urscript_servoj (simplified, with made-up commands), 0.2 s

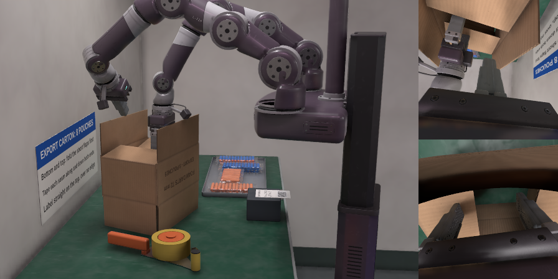R joints -24 55 5 90 -1 28 25, 478 -3 225, 3 0 -100, 0 100 0, 93. L joints 7 55 -4 80 -133 -64 56, 560 99 372, -1 -66 -75, 100 -1 0, 0. Torso joints 864. Base. Camera -191 1525 658, 31 -92 -23, -95 -32 0
right: servoj([-0.4240, 0.9567, 0.0935, 1.5701, -0.0158, 0.4949, 0.4402])
right: rq_move(3)
left: servoj([0.1152, 0.9564, -0.0688, 1.4005, -2.3222, -1.1251, 0.9781])
left: rq_move(255)
set_torso([0.864])
set_base([0.000, 0.000, 0.0000])

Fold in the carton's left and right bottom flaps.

right: servoj([-0.4242, 0.9618, 0.0926, 1.5646, -0.0143, 0.4966, 0.4399])
right: rq_move(1)
left: servoj([0.1191, 1.0037, -0.0565, 1.3721, -2.3205, -1.1166, 0.9417])
